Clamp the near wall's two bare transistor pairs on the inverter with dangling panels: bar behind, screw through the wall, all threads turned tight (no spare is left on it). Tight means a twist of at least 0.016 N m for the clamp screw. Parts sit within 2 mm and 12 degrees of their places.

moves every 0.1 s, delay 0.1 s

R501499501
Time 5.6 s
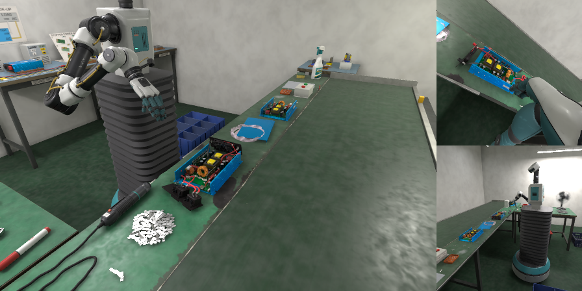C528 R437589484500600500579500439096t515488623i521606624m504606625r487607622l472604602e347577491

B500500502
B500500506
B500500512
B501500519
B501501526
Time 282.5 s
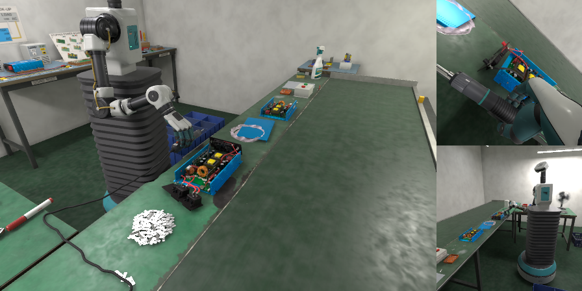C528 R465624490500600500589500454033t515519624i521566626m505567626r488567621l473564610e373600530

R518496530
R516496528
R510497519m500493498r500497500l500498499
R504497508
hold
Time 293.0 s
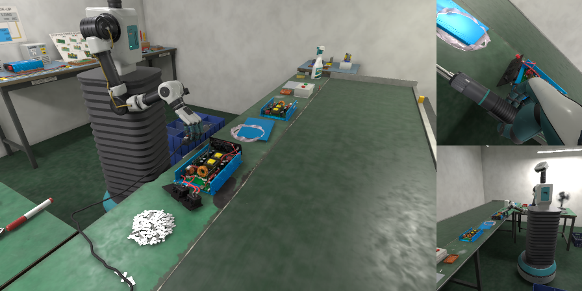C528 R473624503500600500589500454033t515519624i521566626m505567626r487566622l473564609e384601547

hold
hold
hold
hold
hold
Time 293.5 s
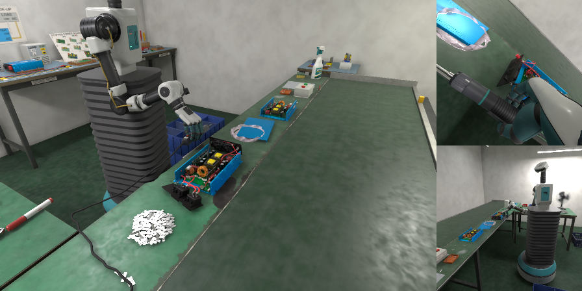C528 R473624503500600500589500454033t515519624i521566626m505567626r487566622l473564609e384601547

hold
hold
hold
hold
hold
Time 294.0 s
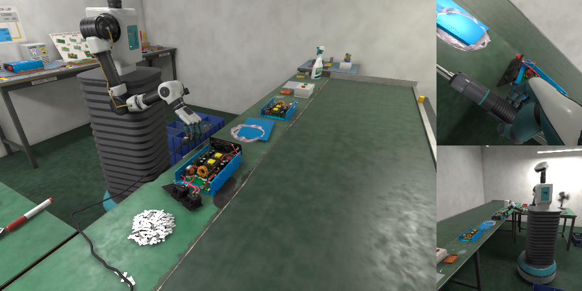C528 R473624503500600500589500454033t515519624i521566626m505567626r487566622l473564609e384601547

R492496497501506499500
R486497493501512499500
R482497491501516500500
R482498492501516500500
R482497492500516500500
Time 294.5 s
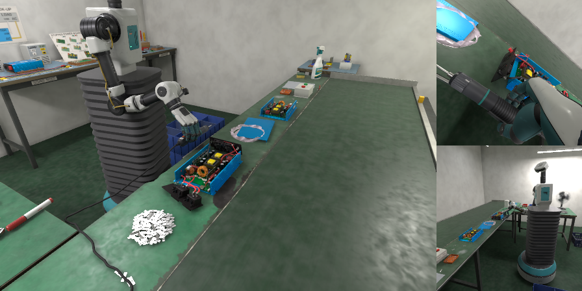C528 R469624501500600501582500442033t515518624i521566626m505567626r487567622l473564609e381601547

R483498492500516500500
R484498493501517501500
R484498493501517501500
R484498494500516500500
R484499494500516500500
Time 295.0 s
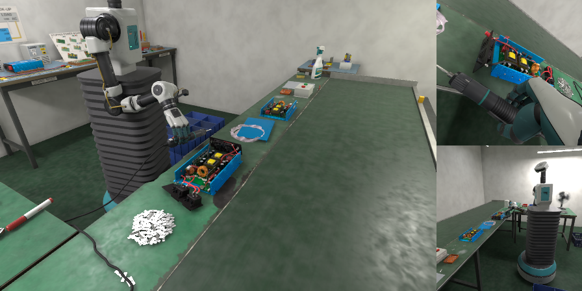C528 R461624496501600503562502421033t515519624i522566626m505567626r487567622l473564609e377602547

R485499495501516500500t500531491i499485495m500493497r501494498l501498499
R486498495501516500500
R485499496501516500500
R484499497501516500500
R483499499500516500500l501500500
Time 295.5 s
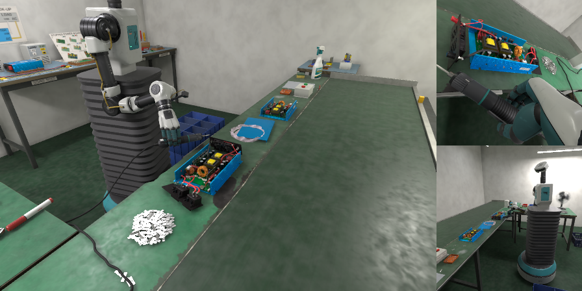C528 R453625493502600504538503407033t515518624i521566626m504566625r488566622l473563608e374602547

R484499500500515501500
R490499501501510501500
hold
hold
Rl499500500
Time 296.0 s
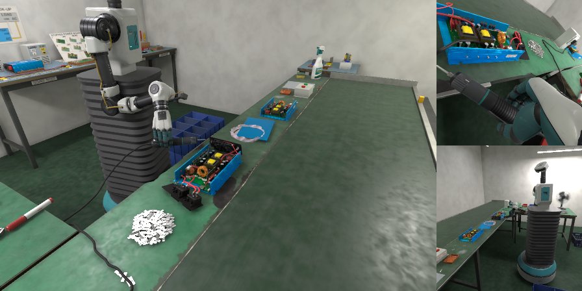C528 R447626493502600505518504402033t515519624i521566626m504567625r488566622l474564609e373602548

hold
hold
hold
hold
hold
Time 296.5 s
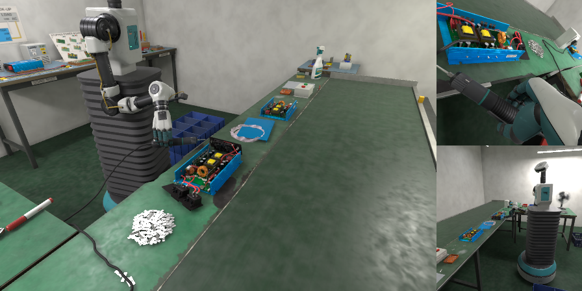C528 R447626493502600505518504402033t515519624i521566626m504567625r488567622l473565609e373602548

R499497501
hold
hold
hold
hold
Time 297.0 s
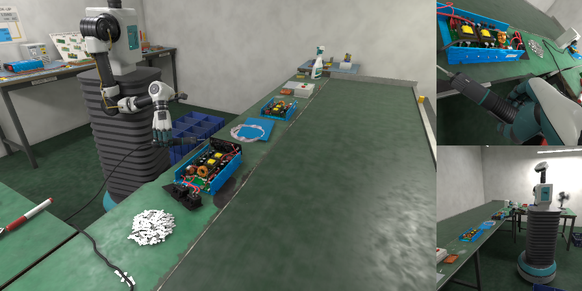C528 R447626493502600505518504402033t515519624i521566626m504567625r488567622l473565609e373602548

hold
hold
hold
hold
hold
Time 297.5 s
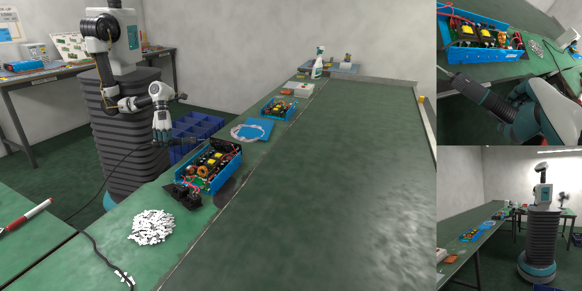C528 R447626493502600505518504402033t515519624i521566626m504567625r488567622l473565609e373602548

hold
hold
hold
hold
hold
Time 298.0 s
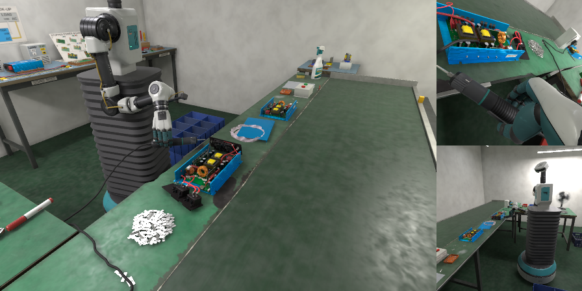C528 R447626492502600505518504402033t515519624i521566626m504567625r488567622l473565609e373602548

hold
hold
hold
hold
hold
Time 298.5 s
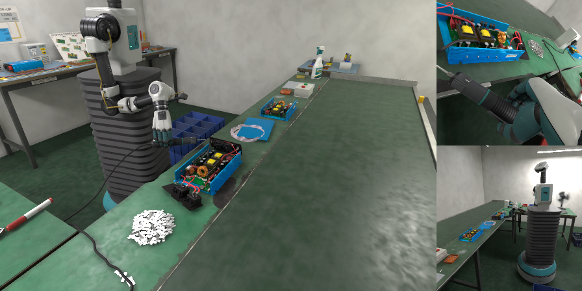C528 R447626492502600505518504402033t515519624i521566626m504567625r488567622l473565609e373602548

hold
hold
hold
hold
R494498501499507500500
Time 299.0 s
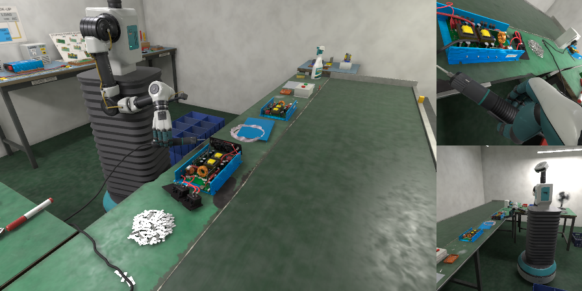C528 R447626493502600505518504402033t515519624i521566626m504567625r488567622l473565609e373602548

R488499500499513500500
R486500501500516500500
R486500500501516500500
R488500500501517500500
R489500500501517500500
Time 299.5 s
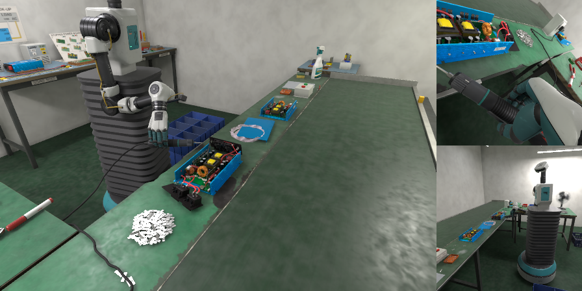C528 R442627492503600504499504400033t515519624i521566626m504567625r488567622l473565609e372602549

R491500501501516500500
R492501501500516500500
R494501501500516500500
R496501501501516500500
R497501501501516500500
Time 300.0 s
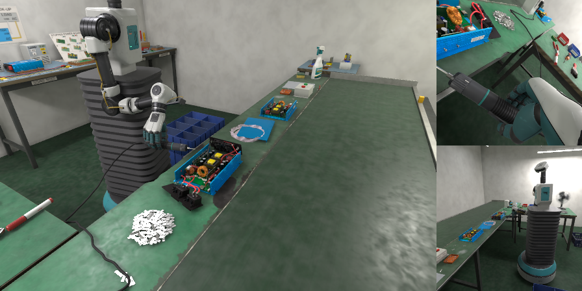C528 R438629492504600504471505404033t515519624i521566626m504567626r488567622l473565609e374602549

R498501501501516500500
R499499501500510500500
R500498501500504500500
hold
hold
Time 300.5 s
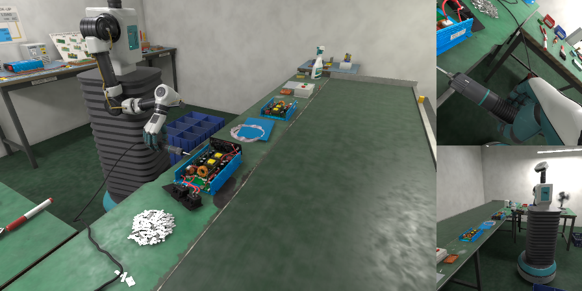C528 R437630492505600504453506412033t515519624i521566626m504567626r488567622l473565609e377602547

hold
hold
hold
hold
hold
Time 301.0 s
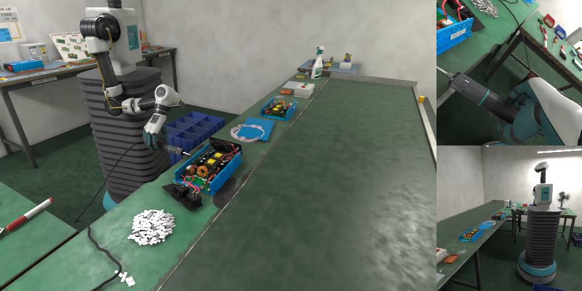C528 R437630492505600505453507412033t515519624i521566626m504567626r488567622l473565609e378602547

hold
hold
hold
hold
hold
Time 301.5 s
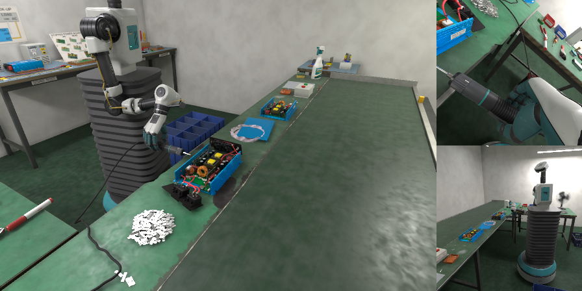C528 R437630492505600505453507412033t515519624i521566626m504567626r488567622l473565609e378602547

hold
hold
hold
hold
hold
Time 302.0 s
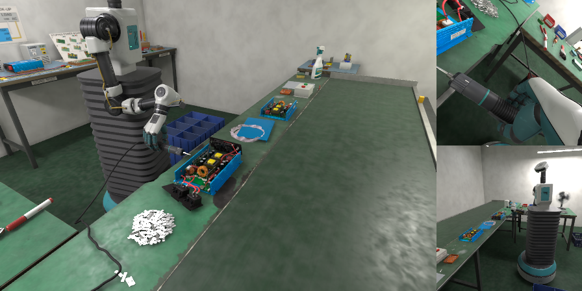C528 R437630492505600505453507412033t515519624i521566626m504567626r488567622l473565609e378602547

hold
hold
hold
Rt501531491m500493498l499499500
hold
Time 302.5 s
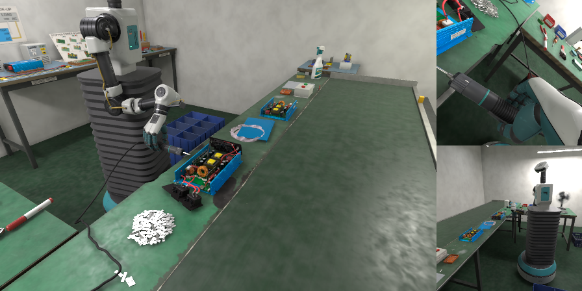C528 R437630492505600505453507412033t515519624i521566626m504567626r488567622l473565609e378602547

hold
hold
hold
hold
hold
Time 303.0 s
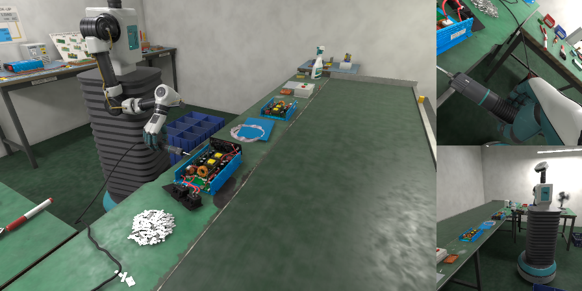C528 R437630492505600505453507412033t515519624i521566626m504567626r488567622l472565609e378602547

hold
hold
hold
hold
hold
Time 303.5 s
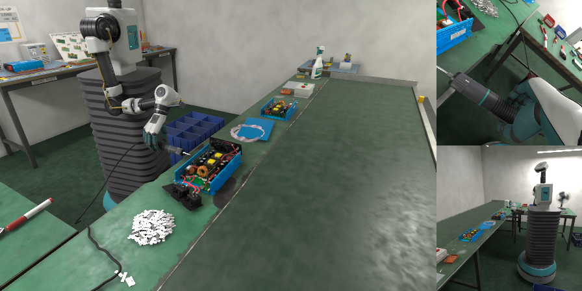C528 R437630492505600505453507412033t515519624i521566626m504567626r488567622l472565609e378602547

hold
hold
hold
hold
hold
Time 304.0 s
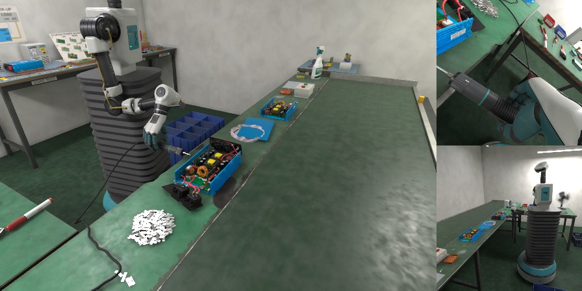C528 R437630492505600505453507412033t515519624i521566626m504567626r488567622l472565609e378602547

hold
hold
hold
hold
hold
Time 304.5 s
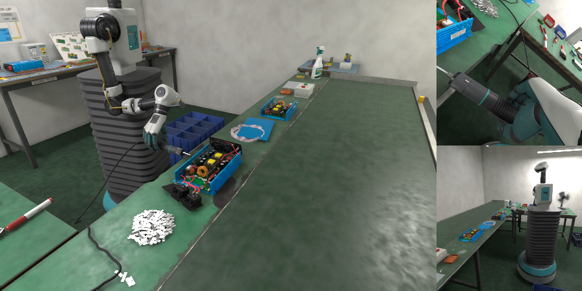C528 R437630492505600505453507412033t515519624i521566626m504567626r488567622l472565609e378602547

hold
Rt502531491r500493497l501498500
hold
hold
Rt501531491r501495498l500499500
